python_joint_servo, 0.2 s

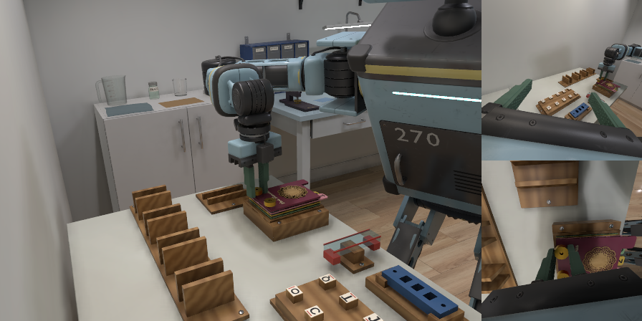R joints 116 74 -86 138 -92 90 165, 356 -300 77, 0 0 -100, -98 20 0, 24. L joints 8 72 39 127 -41 45 -60, 433 292 285, 47 -87 -13, -88 -45 -17, 110. Torso joints 343. Base. Camera 964 249 451, -67 -66 -35, -68 73 -6
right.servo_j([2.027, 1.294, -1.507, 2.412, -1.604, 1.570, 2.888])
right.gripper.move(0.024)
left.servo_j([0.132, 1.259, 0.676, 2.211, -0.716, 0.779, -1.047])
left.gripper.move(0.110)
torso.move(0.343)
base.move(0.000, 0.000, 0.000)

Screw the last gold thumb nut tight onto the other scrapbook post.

right.servo_j([2.024, 1.292, -1.507, 2.410, -1.605, 1.570, 2.909])
right.gripper.move(0.000)
